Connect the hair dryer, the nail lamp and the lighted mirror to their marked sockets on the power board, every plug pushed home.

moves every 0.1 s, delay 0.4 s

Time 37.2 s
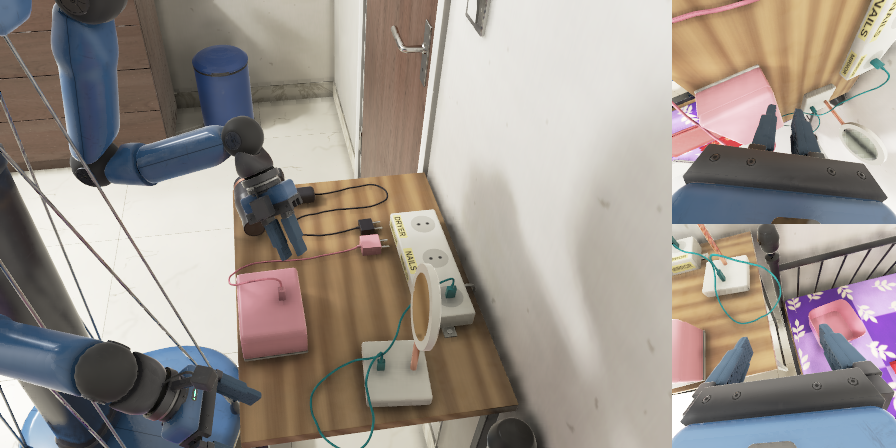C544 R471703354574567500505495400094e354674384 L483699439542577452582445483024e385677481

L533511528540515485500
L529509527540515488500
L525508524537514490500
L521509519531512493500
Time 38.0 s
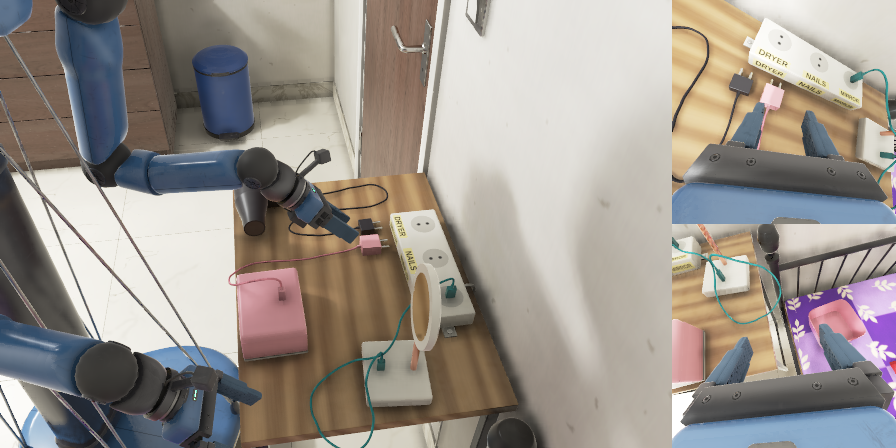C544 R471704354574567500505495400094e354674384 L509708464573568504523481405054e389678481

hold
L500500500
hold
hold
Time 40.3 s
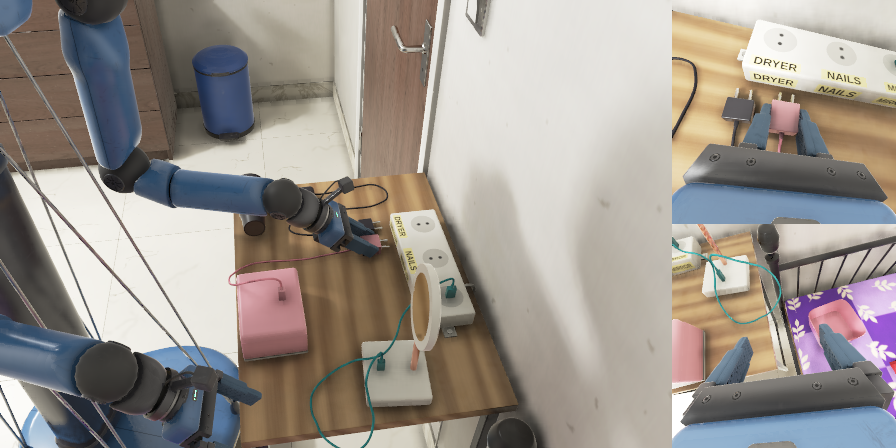C544 R471704354574567500505495400094e354674384 L520723468576564511515500401037e398680479

L496480489469488505500
L500482485462486507500
L506484484460485510500
L515482484460485513500
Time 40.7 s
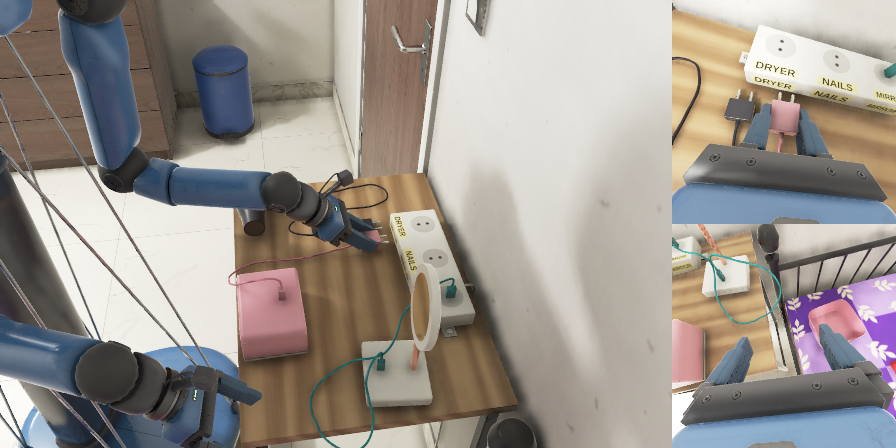C544 R471704354574567500505495400094e354674384 L520718467575566508518492402037e398680479

L523480486461486515500
L532481490464486520500
L539485493468487525500
L540491494472486530500
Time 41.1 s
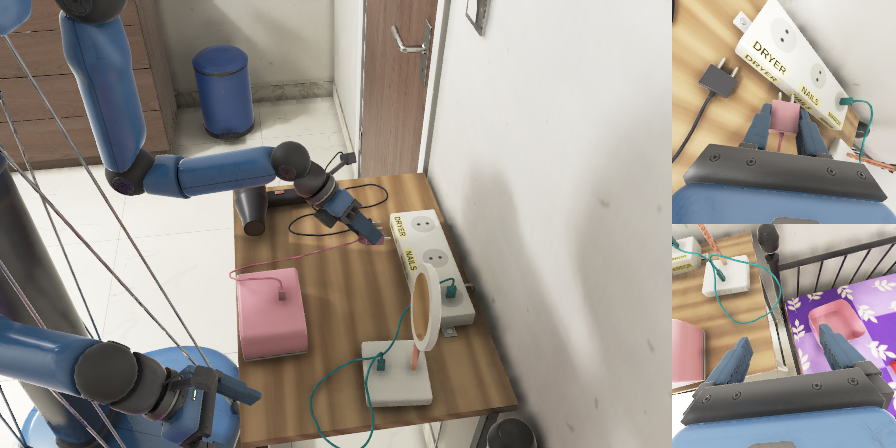C544 R471704354574567500505495400094e354674384 L521710461566573483542445428037e402680477

L537496495476485533500
L531498495480486533500
L525498495484486532500
L517500495488488528500
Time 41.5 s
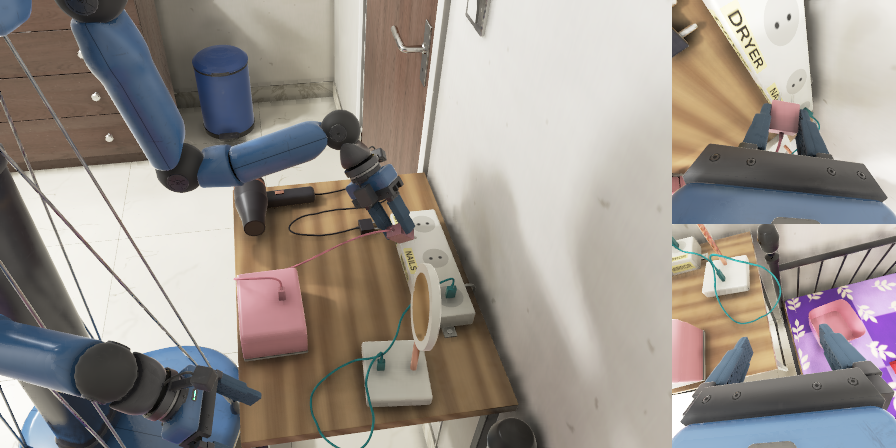C544 R471704354574567500505495400094e354674384 L536703456548576456574438474037e426679477

L511503496492491522500
L505506497495494514500
L502507498498497507500
L500505499499498503500
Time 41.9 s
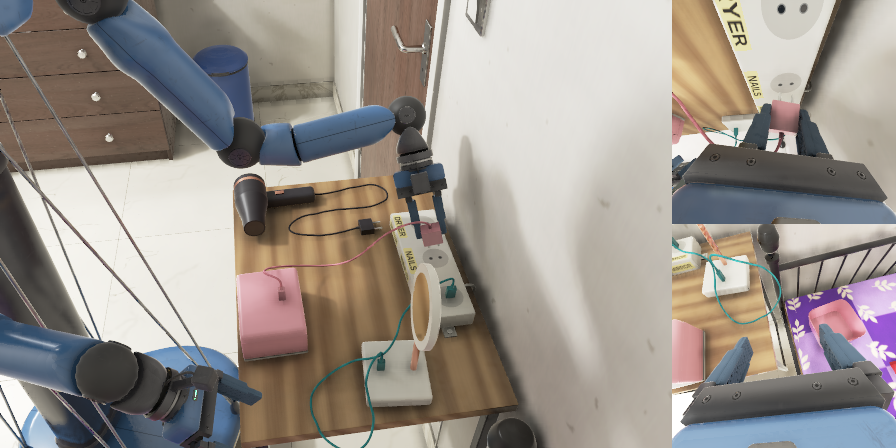C544 R471704354574567500505495400094e354674384 L549702454519578440598480506037e456667481

hold
hold
hold
hold
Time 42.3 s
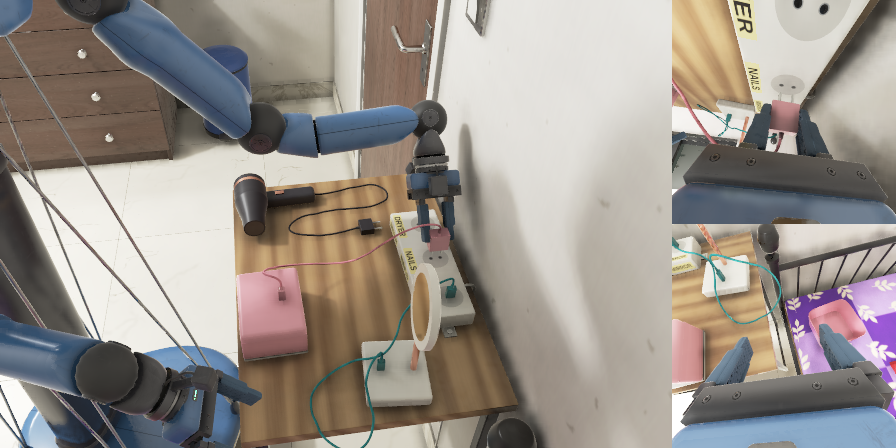C544 R471704354574568500505495400094e354674384 L551705453509577436599500514037e466659482

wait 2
L501501501
L501503501500501500500
L500504500
L500506500
L500509500
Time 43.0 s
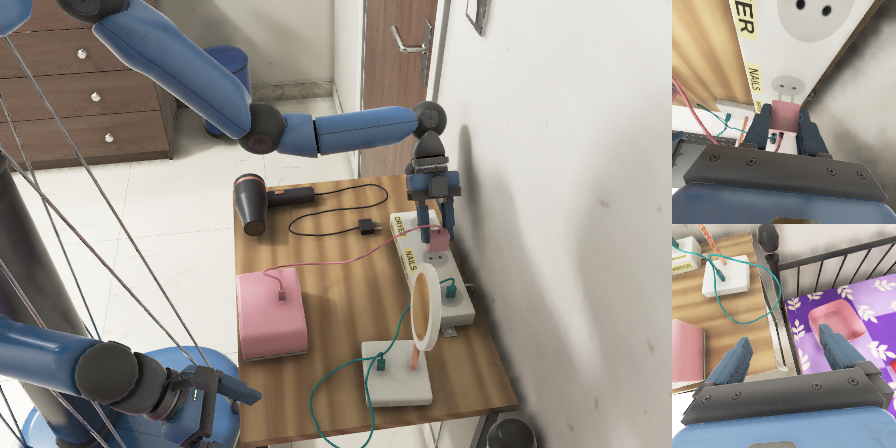C544 R471704354574567500505495400094e354674384 L551705453510577436599500515037e466659482

L500511500
L500513500
L500517500
L500521500
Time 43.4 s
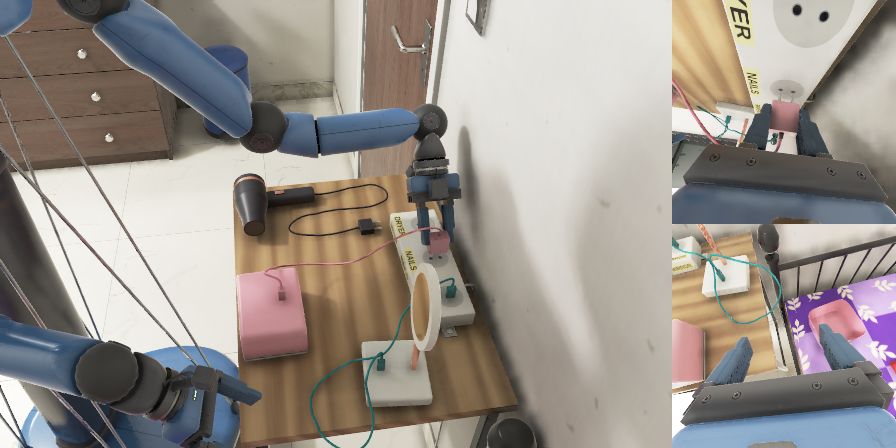C544 R471704354574567500505495400094e354674384 L551707453509577436599500514037e466659482

L500523500
L500526500
L500526500
L500526500
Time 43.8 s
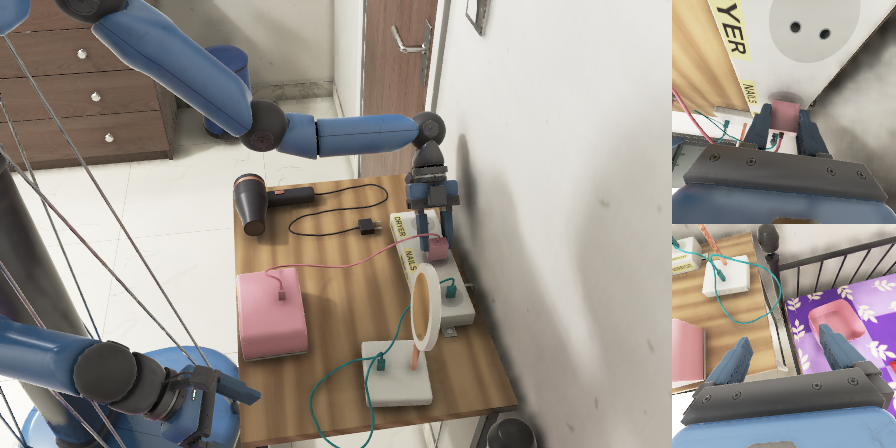C544 R471703354574567500505495400094e354674384 L551712453509576436599500514037e467658483

hold
L500522499
L500517499
L500510499
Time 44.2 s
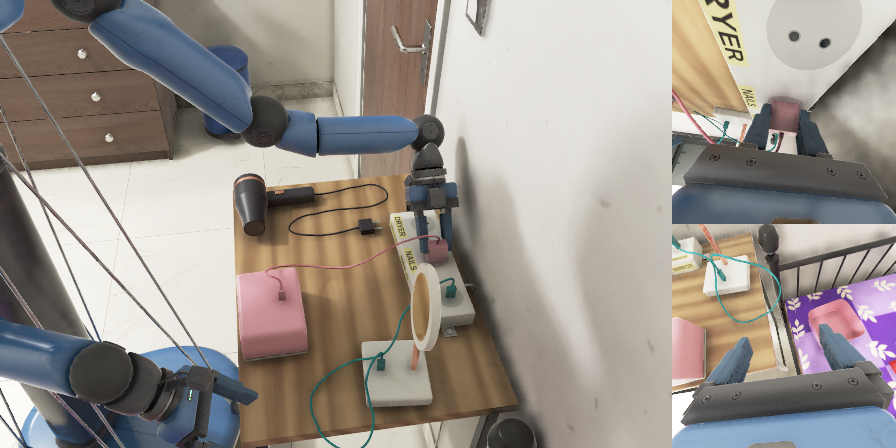C544 R470703354574567500505495400094e354674384 L551713453509575434599500514037e469656483

L500504499
L500500500
L500497500
L501496500
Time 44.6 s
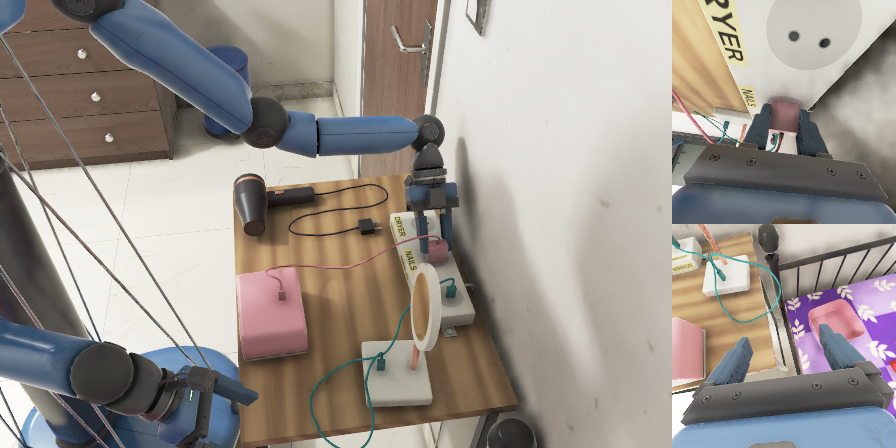C544 R470703354574567500505495400094e354674384 L551713453509575435599500514037e468657483

hold
hold
hold
L499499500500500500500
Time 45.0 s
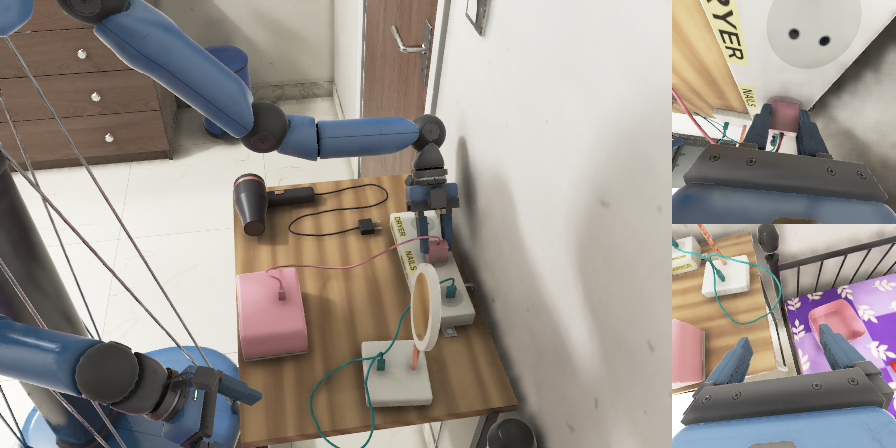C544 R471704354574568500505495400094e354675384 L551713453509576436599500514037e467659483

hold
hold
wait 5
L500499500500500500512
hold
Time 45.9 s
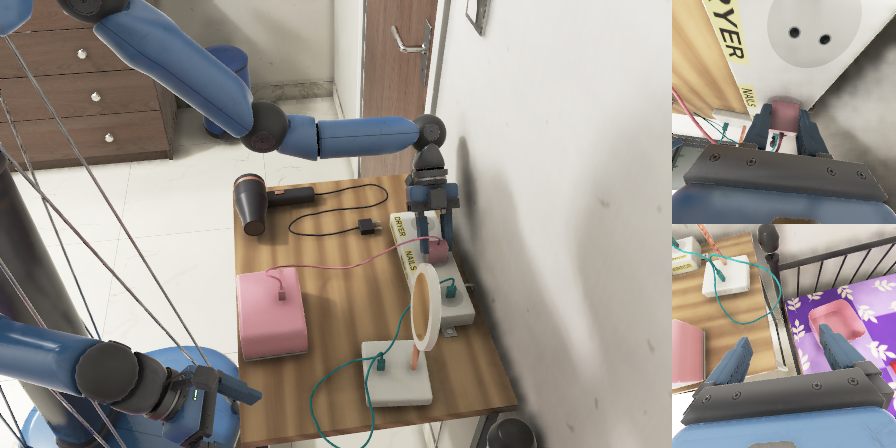C544 R471704354574568500505495400094e354674384 L551713453509577437599500514037e467658482

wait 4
L499499501
L499493507500500498500
L498488516501501494500
L492488529504503483500
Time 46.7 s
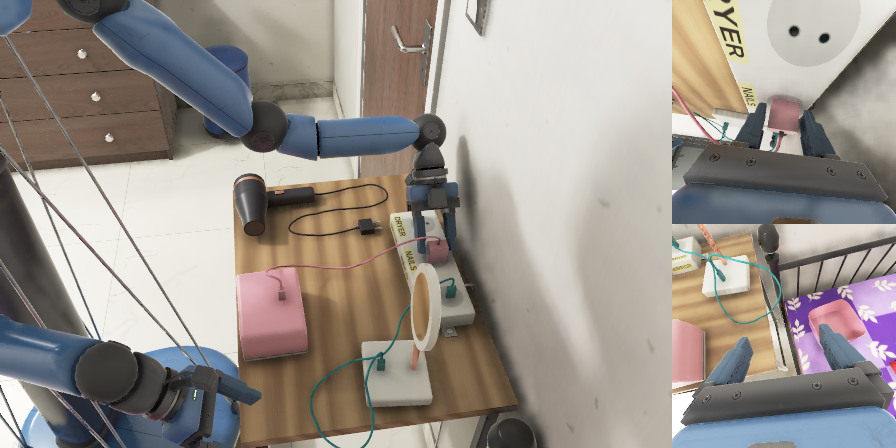C544 R471704354574567500505495400094e354674384 L551712453509577437599500514049e467658482

L486491537509505473500
L478493536515508467500
L473494531520510465500
L470494522525511468500
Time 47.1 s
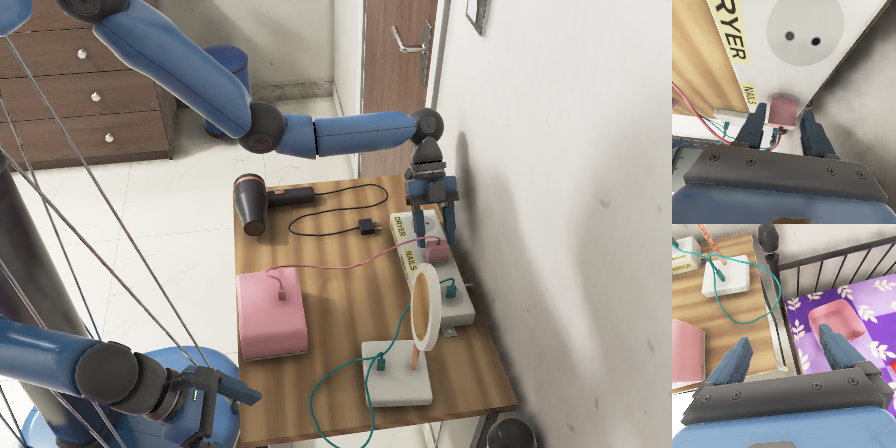C544 R471704354574568500505495400094e354674384 L551710456512577437599496513049e465660484

L469495514531513472503
L470499508536515477500
L471503504538516482500
L472506505540517486500
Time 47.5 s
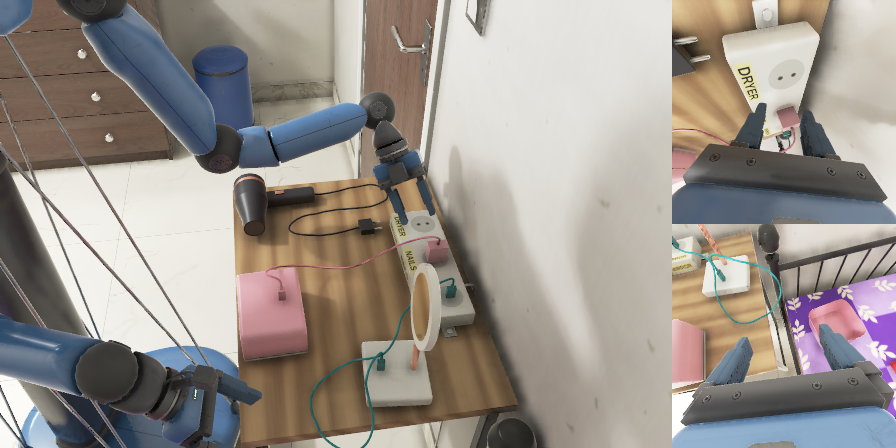C544 R471704354574567500505495400094e354674384 L542706472542576450587450497049e440674484

L472508507540518488500
L472507508539518490500
L473505509537518492500
L477505508532516494500
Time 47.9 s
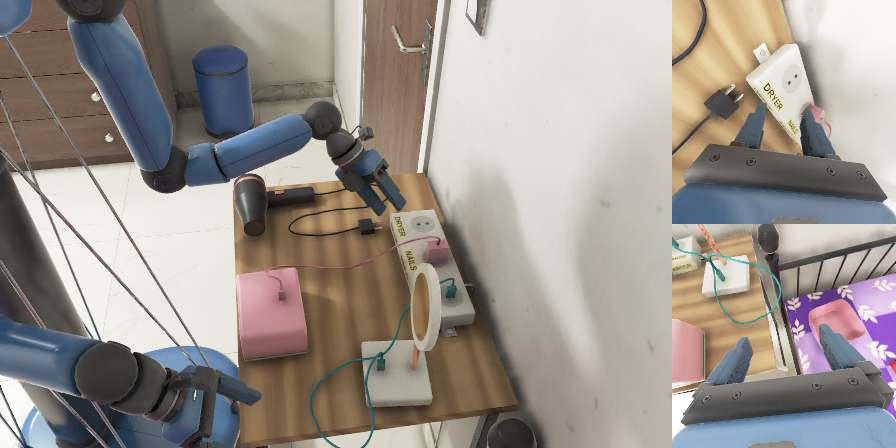C544 R471704354574567500505495400094e354674384 L529705476562576479559438448052e416680478

L483506507525513496500
L492508504515508497500
L498509502507504499500
L500506501503502500500
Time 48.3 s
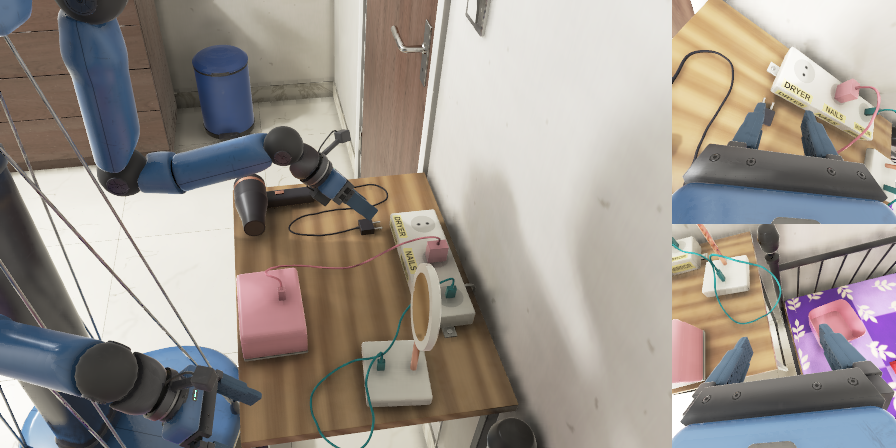C544 R471704354574567500505495400094e354674384 L516708480571570504530475408052e396680477

hold
hold
hold
hold
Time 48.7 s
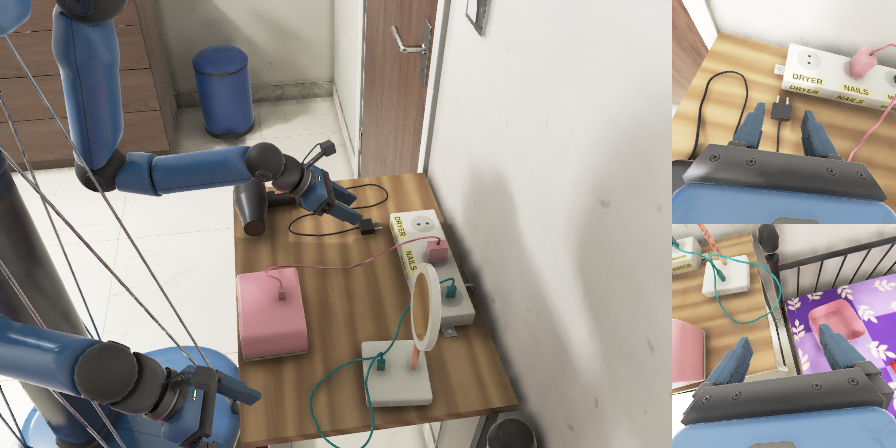C544 R471704354574567500505495400094e354674384 L512711482576564512516500401052e388678477

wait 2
L504503501500499500500
L508507502
L512513502
L514518502500499500500
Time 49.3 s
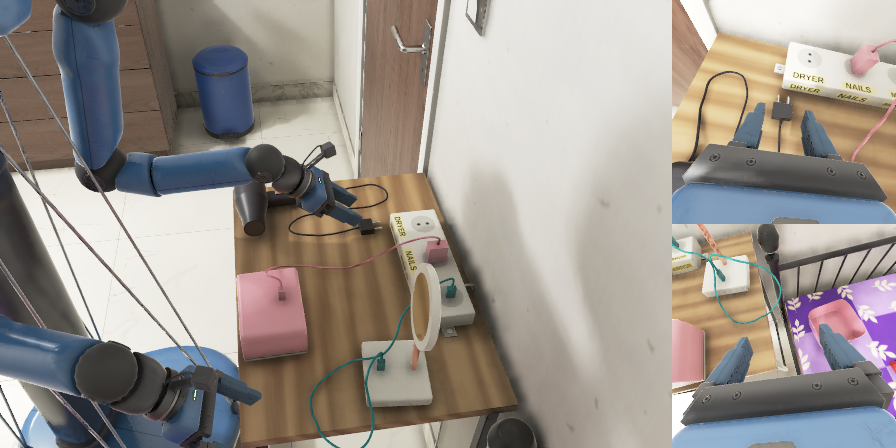C544 R471704354574567500505495400094e354674384 L512712482576564512515500401052e388678477

L511517502
L505515501
L502511501
L500506500500500500460
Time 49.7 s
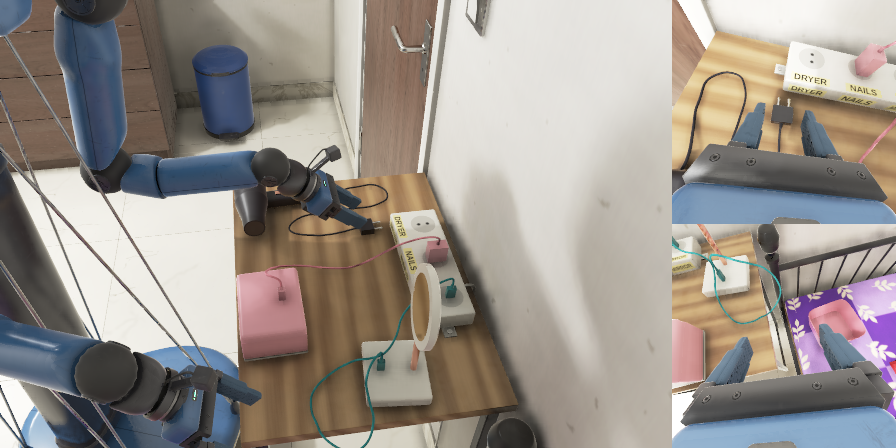C544 R471704354574567500505495400094e354674384 L515715482576564513516500401052e391679477

L499503500500500500460
L500501500500500500460
L500500500
L500499500500500500460
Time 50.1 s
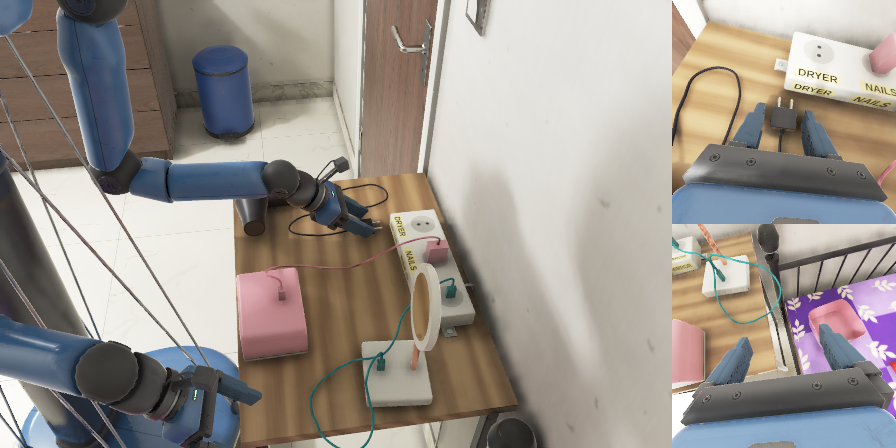C544 R471704354574567500505495400094e354674384 L519722483576564513517500401052e394679477

L500499500500500500465
L500498500499500500500
L499492500497499500500
L497485502494496501500
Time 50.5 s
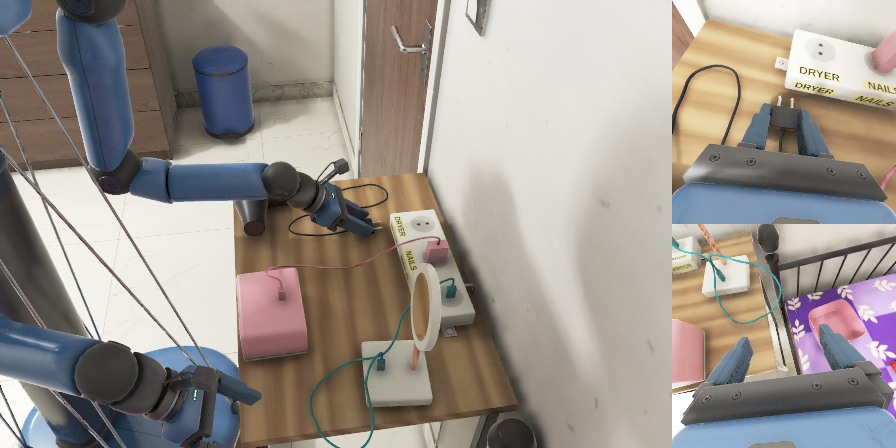C544 R471704354574567500505495400094e354674384 L518723483576564513517500401036e394679477

L496480505482491503500
L497478506469486505500
L501480504462484506500
L507482501460485507500
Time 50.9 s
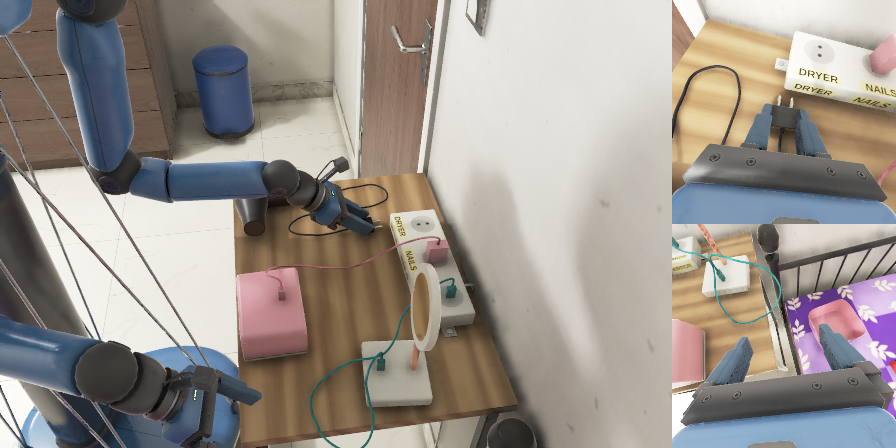C544 R471704354574567500505495400094e354674384 L518721483576564512518498402035e394679477

L516482499460486510500
L524482499461488514500
L531485499463489519500
L536489499467489524500
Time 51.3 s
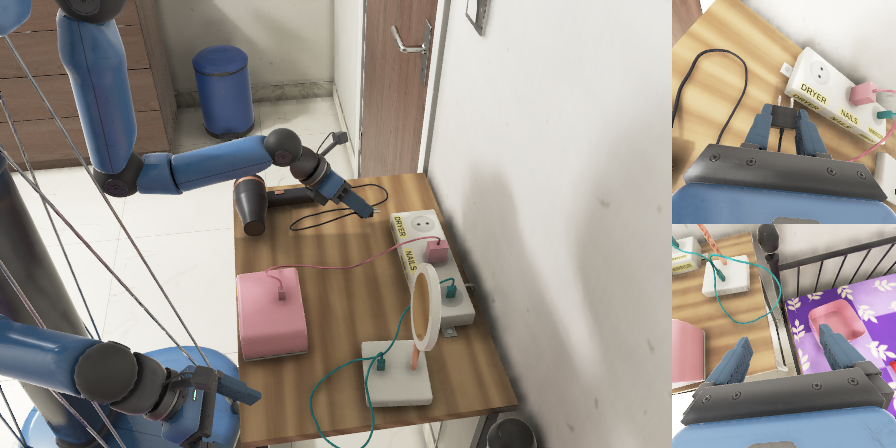C544 R471704354574567500505495400094e354674384 L517712485570572498537461416035e398680475

L536493498471488529500
L533496495475487532500
L528497493480486533500
L523498491484487533500
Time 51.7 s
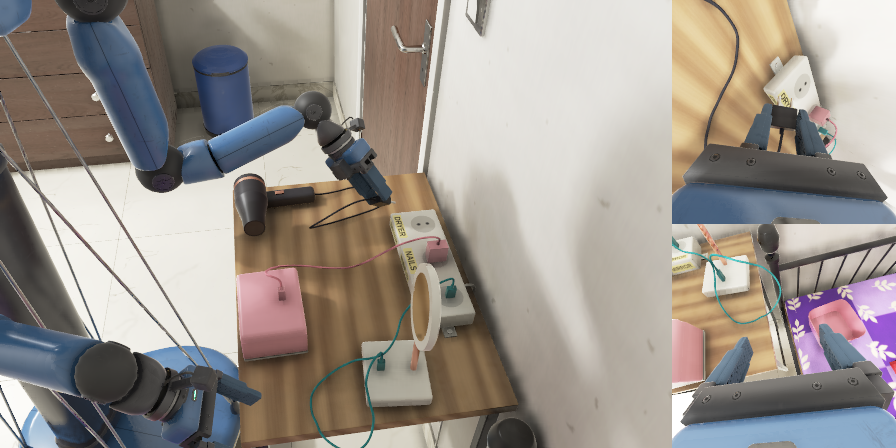C544 R471704354574567500505495400094e354674384 L527705485557574466562433459035e419680481

L516501490488488529500
L510504492492490523500
L505508494496494514500
L502509497498497507500
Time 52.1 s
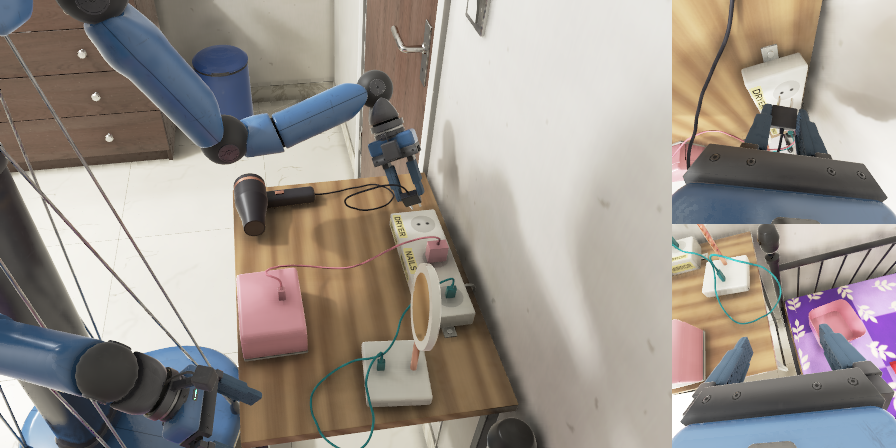C544 R471704354574567500505495400094e354674384 L542703483530578444593462497035e449669490

L500506499
hold
hold
hold
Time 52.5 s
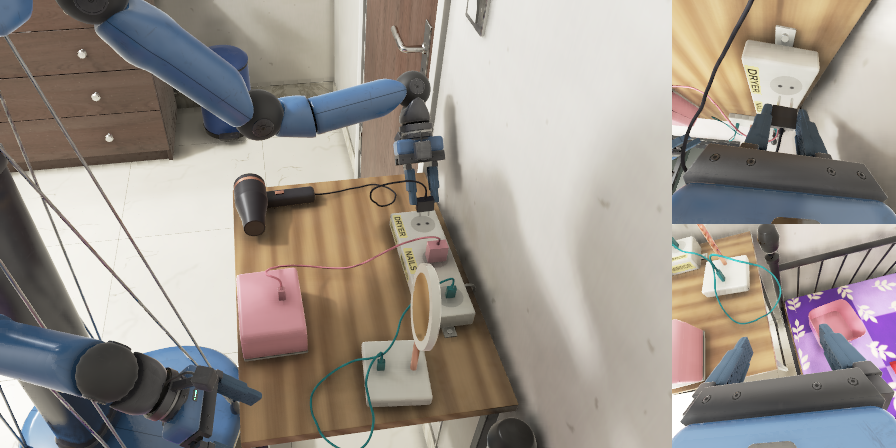C544 R471704354574568500505495400094e354674384 L547705479511577437599497513035e464658493

hold
hold
hold
L500501500
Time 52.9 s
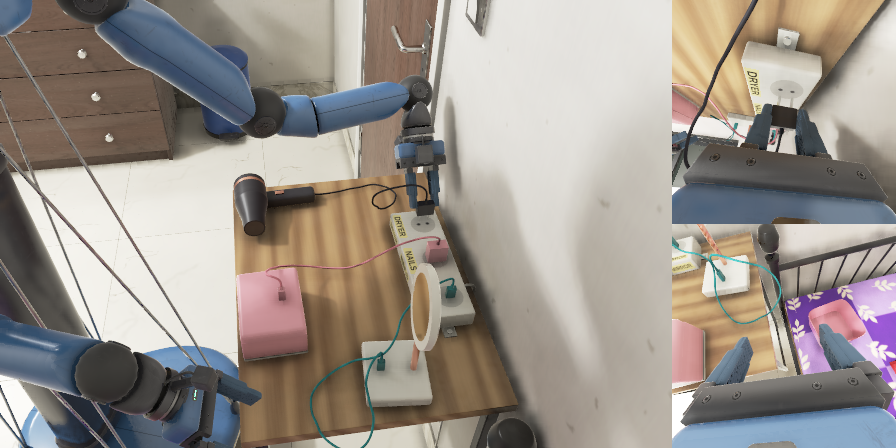C544 R471704354574567500505495400094e354674384 L547706479510576436599500515035e465658494

L500503500
L500504500
L500506500
L500508500
L500511500
L500514500
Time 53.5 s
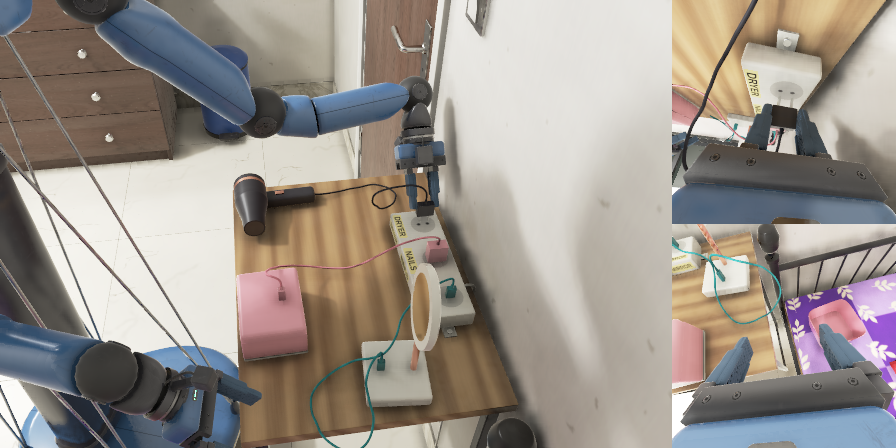C544 R471704354574567500505495400094e354674384 L547707479510576436599500514035e465658494

L500517500
L500520500
L500523500
L500524500
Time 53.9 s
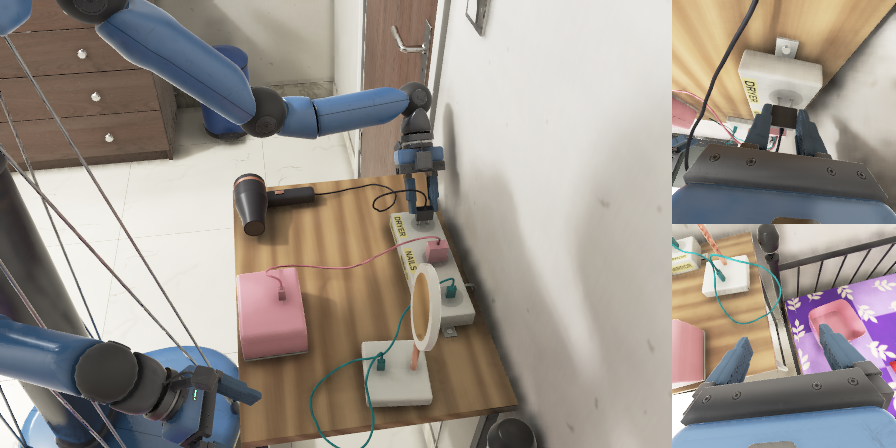C544 R471704354574567500505495400094e354674384 L547710479509576436599500514035e466657494

L500525500
L500526500
L500525500
L500521500
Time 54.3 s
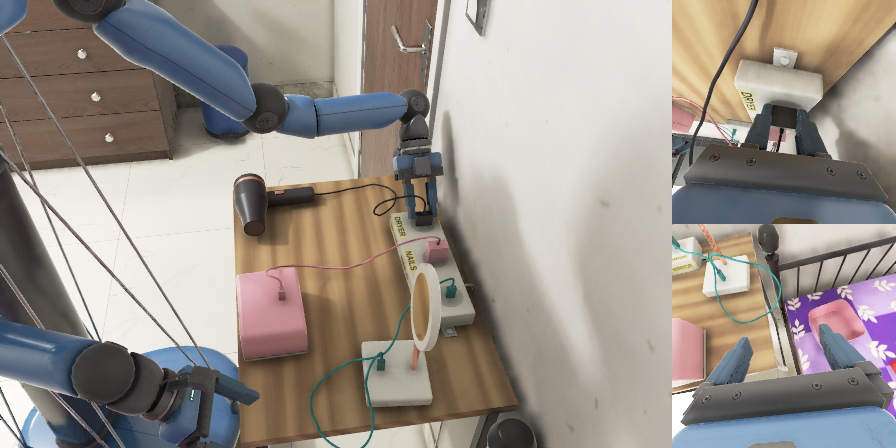C544 R470703354574567500505495400094e354674384 L547714479510575435599499514035e467656495

L500516500
L500510500
L500504500
L500500500503500501500
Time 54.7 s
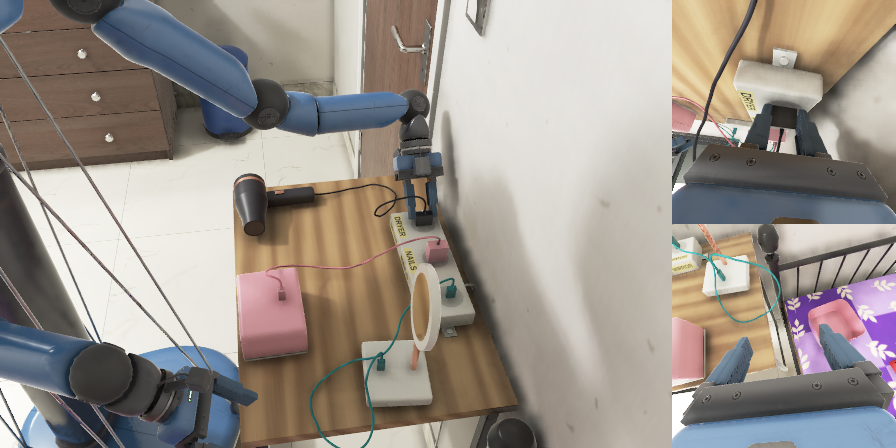C544 R470703354574567501505496400094e354674384 L547714479510574434599499514035e468654495

L500497500
L500496500
hold
hold
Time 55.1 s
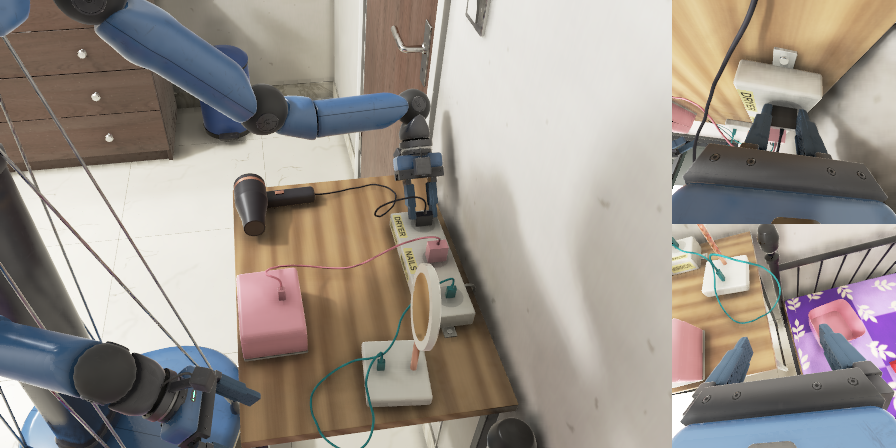C544 R471704354574567500505495400094e354674384 L547714478510575435599499514035e466657494

L499499500
hold
hold
hold
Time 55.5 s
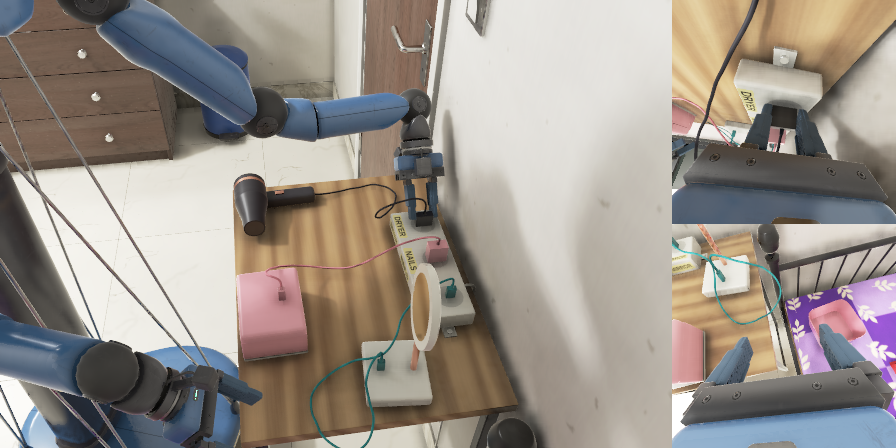C544 R472704354574568500505495400094e354674384 L547714478509577436599500514035e466658494

hold
hold
hold
hold
L500499500500500500512
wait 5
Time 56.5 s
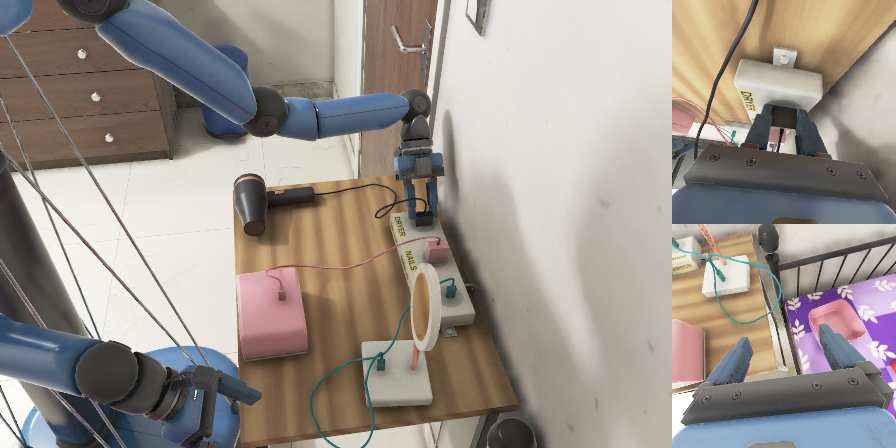C544 R471704354574568500505495400094e354674384 L547714478509577436599500514035e466657494

L499499501
L498493506
L496486512499497499500
L487482517497490497500
L477479519495485494500
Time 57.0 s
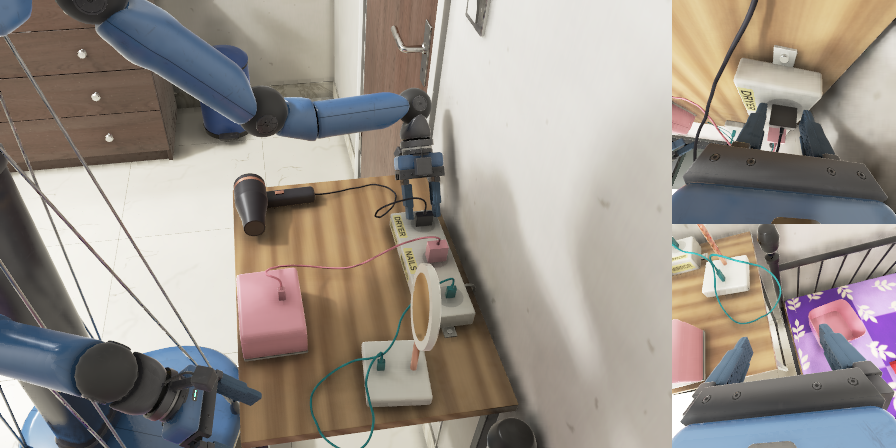C544 R471704354574567500505495400094e354674384 L547713478509577436599500514047e466657494

L468475509494485495500
L463470495494486497510
L462466485495490499500
L462464478497494502518
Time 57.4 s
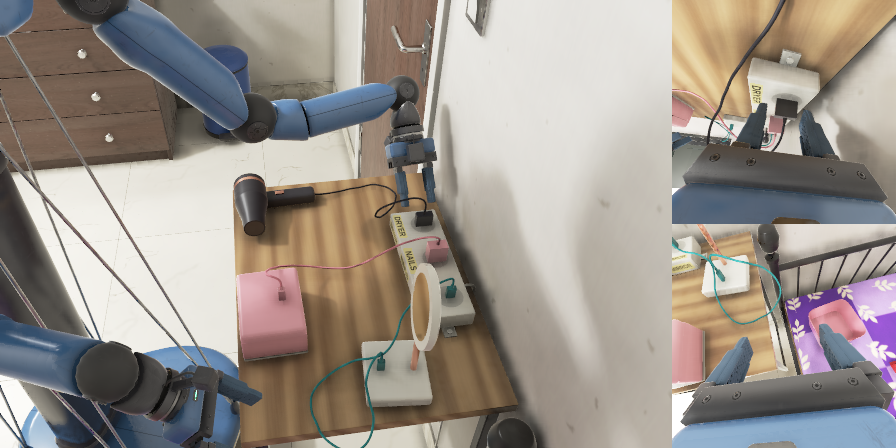C544 R471704354574568500505495400094e354674384 L544707484519574436597497524047e460662495

L463464477497495503500
L464466479496493502520
L468471482495492500500
L473477486496493499500
